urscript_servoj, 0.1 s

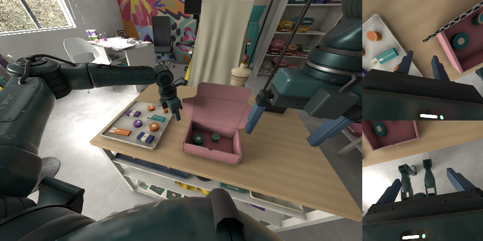R joints 121 41 -88 119 -58 98 -100, 327 -130 293, 0 0 -100, 0 -100 0, 110. L joints 100 42 -104 97 90 -69 9, 529 170 115, 22 -12 -97, -71 -70 -7, 45. Torso joints 297. Base. Head 16 42. Camera 109 23 481, 71 20 -67, 27 -96 0
servoj([2.1133, 0.7217, -1.5345, 2.0736, -1.0186, 1.7094, -1.7419]) # right
rq_move(0) # right
servoj([1.7374, 0.7284, -1.8137, 1.6843, 1.5688, -1.2042, 0.1577]) # left
rq_move(150) # left
set_torso([0.297])
set_base([0.000, 0.000, 0.0000])
set_head([0.2768, 0.7384])

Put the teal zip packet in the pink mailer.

servoj([2.1134, 0.7207, -1.5347, 2.0729, -1.0187, 1.7099, -1.7418]) # right
servoj([1.7125, 0.7521, -1.8105, 1.5329, 1.6569, -1.2562, -0.3020]) # left
set_base([0.000, 0.000, -0.0001])
set_head([0.2758, 0.7380])
